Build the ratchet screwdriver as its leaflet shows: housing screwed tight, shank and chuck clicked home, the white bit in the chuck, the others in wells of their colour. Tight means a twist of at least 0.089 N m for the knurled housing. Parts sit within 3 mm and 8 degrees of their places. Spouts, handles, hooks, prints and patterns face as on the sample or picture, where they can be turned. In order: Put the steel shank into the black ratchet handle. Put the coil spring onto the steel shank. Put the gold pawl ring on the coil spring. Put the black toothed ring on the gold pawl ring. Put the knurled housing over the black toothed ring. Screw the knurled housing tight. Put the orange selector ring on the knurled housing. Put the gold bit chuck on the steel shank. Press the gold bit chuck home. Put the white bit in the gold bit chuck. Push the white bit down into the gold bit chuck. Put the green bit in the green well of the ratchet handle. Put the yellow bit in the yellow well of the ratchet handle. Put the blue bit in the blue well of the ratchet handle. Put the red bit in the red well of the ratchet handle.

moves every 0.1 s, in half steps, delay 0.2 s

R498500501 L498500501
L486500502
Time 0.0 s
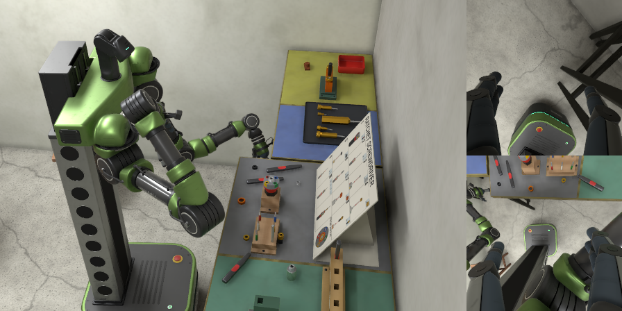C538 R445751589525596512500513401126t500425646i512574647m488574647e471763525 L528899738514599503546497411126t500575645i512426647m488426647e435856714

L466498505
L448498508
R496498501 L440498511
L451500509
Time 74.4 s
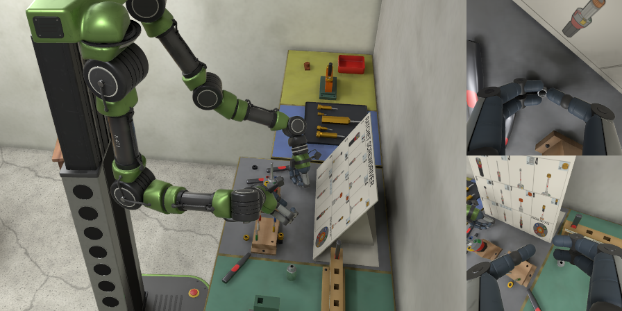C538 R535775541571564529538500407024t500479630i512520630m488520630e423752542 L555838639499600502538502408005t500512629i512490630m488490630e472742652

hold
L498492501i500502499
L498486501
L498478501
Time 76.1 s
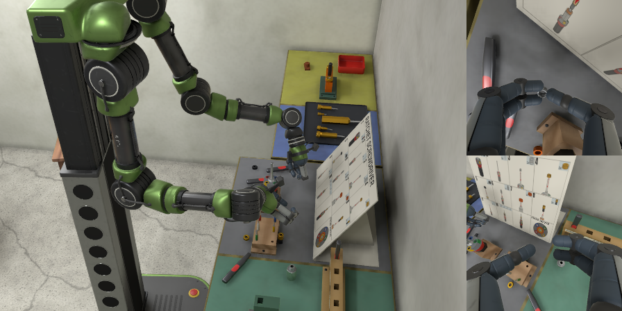C538 R536775541571564529538500407024t500479630i512520630m488520630e423752542 L553826637505600501536499407004t500511629i512491630m488490630e460747652

L457366465495510472500
L455372464496510474500
L454382462498510480500
L451398459499512490500
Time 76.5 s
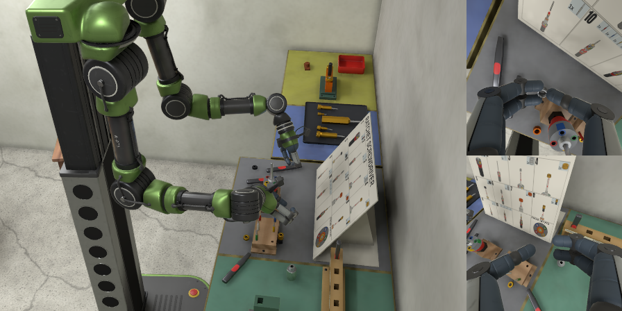C538 R535775541571564529538500407024t500479630i512520630m488520630e423752542 L547806632520598499530492405004t500511629i512491630m488490630e444751651

L450416455503514501500
L449440451504514513500
L448462447508514525500
L447478446510514532500
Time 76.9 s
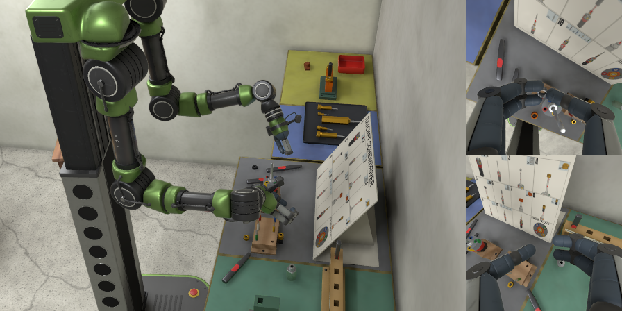C538 R535775541571564529538500407024t500479630i512520630m488520630e424752542 L540789625528596497524490403004t500511629i512491630m488490630e435751651

L448490447512514536500
L454500456510512532500
L464510465508510527500
L476520478505506517500
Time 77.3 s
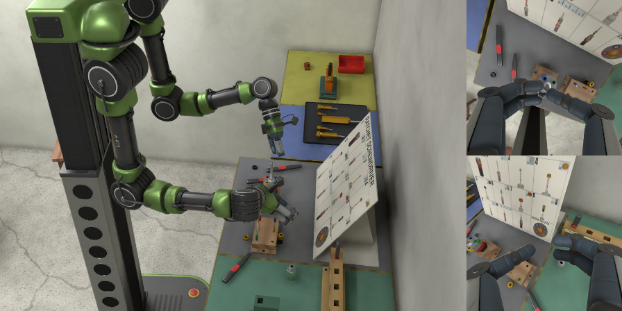C538 R536775541571564529538500407024t500479630i512520630m488520630e424752542 L532785617513599500517497402004t500511629i512491630m488490630e439751650

L486526488503504510500
L492522496
L496514499
hold
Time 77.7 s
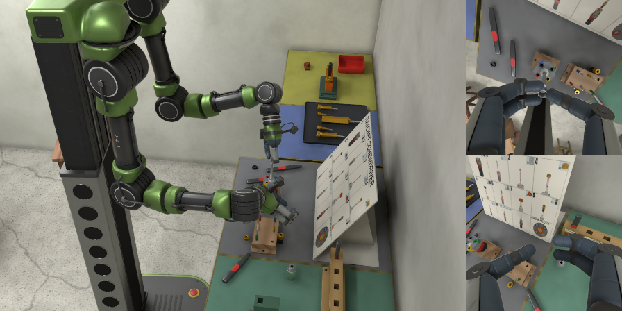C538 R535775541571564529538500407024t500479630i512520630m488520630e424752542 L527787612502600504513503401004t500511629i512491630m488490630e442751648

hold
hold
hold
L498506501
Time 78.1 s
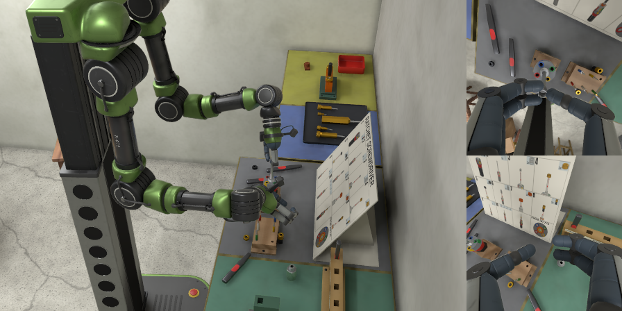C538 R535775541571564529538500407024t500479630i512520630m488520630e423752542 L527789612501600504513503401004t500511629i512491630m488490630e442751648

L498516501
L498528501
L498538501
L498550501
L498560501
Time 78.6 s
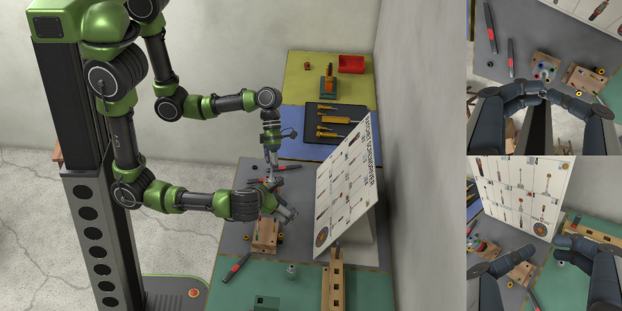C538 R535775541571564529538500407024t500479630i512520630m488520630e424752542 L527792612501600504513503401004t500511629i512491630m488490630e442751649

L498564501
L498562501
L498552501500500500500
L498540501
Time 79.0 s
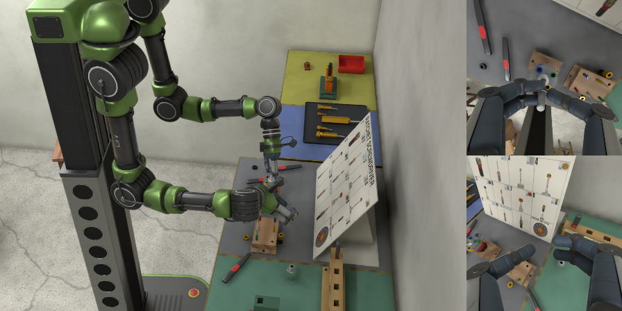C538 R535775541571564529538500407024t500479630i512520630m488520630e424752542 L527801612501600504513503401004t500511629i512491630m488490630e441751649

L498524501
L498512501
Lt500498500m500503498
hold
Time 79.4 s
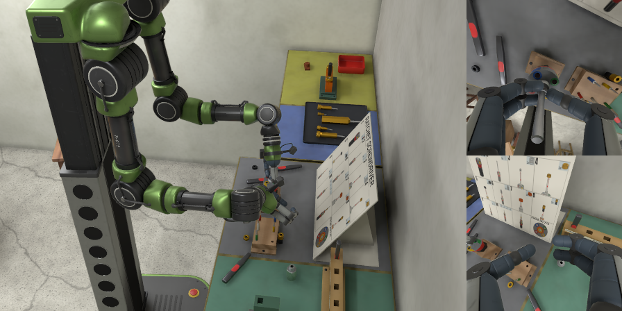C538 R535775541571564529538500407024t500479630i512520630m488520630e424752542 L527807612501600504513504401004t500511629i512491630m488490630e441751649

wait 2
Lt500498499m500502499
Lt500499500i500501500m500501500
Lt500501500i500499500m500499500
Lt500502500i500498500m500498500
Lt500504500i500496500m500496500
Lt500505500i500495500m500495500
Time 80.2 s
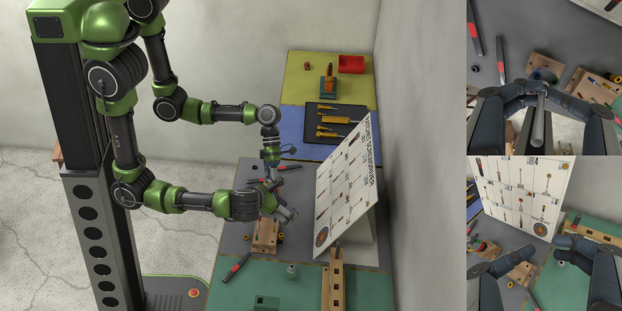C538 R535775541571564529538500407024t500479630i512520630m488520630e424752542 L527807612501600504513504401004t500512630i512490630m488490630e440751649

Lt500509500i500489500m500490500
Li500491500
Li500494500
hold
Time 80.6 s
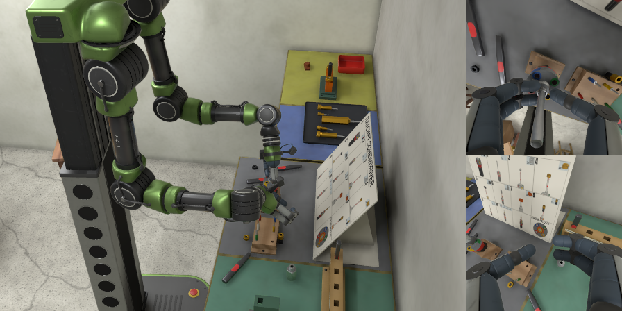C538 R535775541571564529538500407024t500479630i512520630m488520630e424752542 L527808612501600504513504401016t500518630i512484630m488485630e440751649

hold
hold
L498476501t500503500i500497500m500496500
L498452501
L498420501
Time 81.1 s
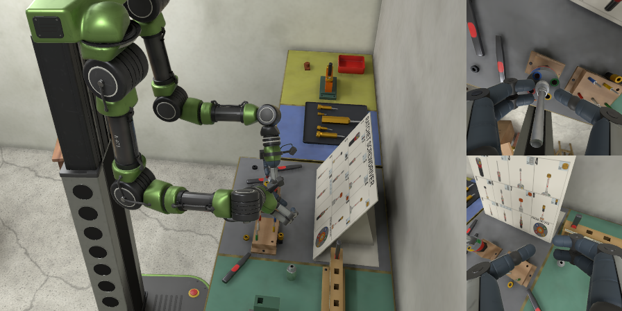C538 R535775541571564529538500407024t500479630i512520630m488520630e424752542 L527808612501600504513504401027t500523630i512479630m488479630e440751649

L497402499
L490400488496502495500
L481412473494504489500
L465442448490510476500
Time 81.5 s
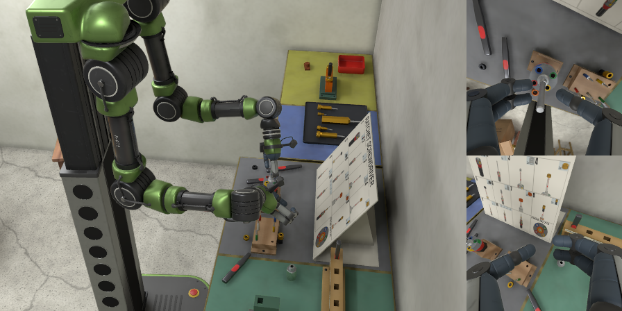C538 R535775541571564529538500407024t500479630i512520630m488520630e424752542 L527798612501600504513503401033t500525630i512476630m488475630e441751649

L451470425488514468500
L441498412487516464500
L439516408488516468500
L444542411493514479500
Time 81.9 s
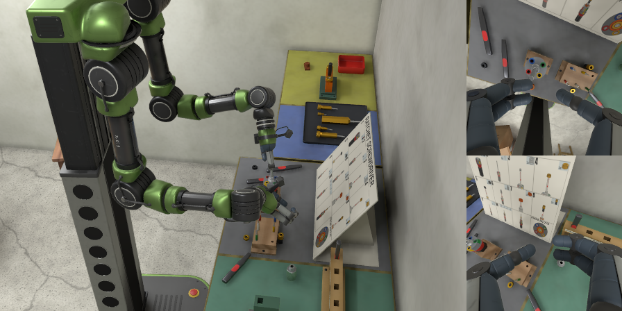C538 R536775541571564529538500407024t500479630i512520630m488520630e424752542 L523787606511599499509499400033t500526630i512476631m488475630e436751650

L451564417501514491500
L457590423509514503500
L461608429517512514500
L463620430521512521500
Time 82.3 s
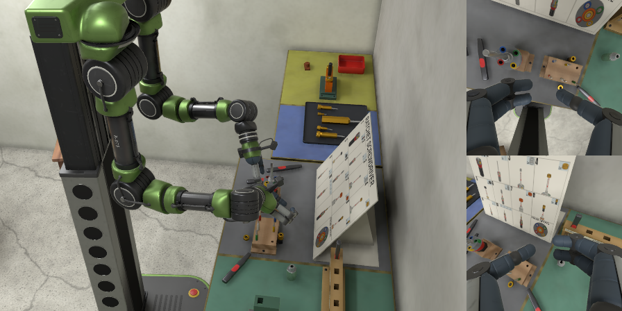C538 R535775541571564529538500407024t500479630i512520630m488520630e424752542 L515792591524597494500494400033t500526630i512476630m488475630e427752653

L462626432525510526500
L465622436525510526500
L467614441522510524500
L472594452519508519500
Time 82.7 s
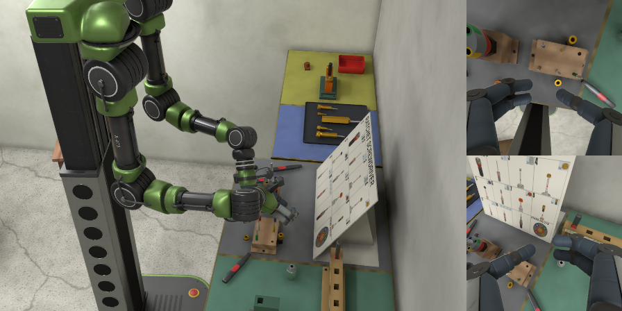C538 R536775541571564529538500407024t500479630i512520630m488520630e424752542 L509810580515599503494504400033t500526630i512476630m488475630e434752649

L478570465513506515500
L485542480
L491520490504502505500
hold
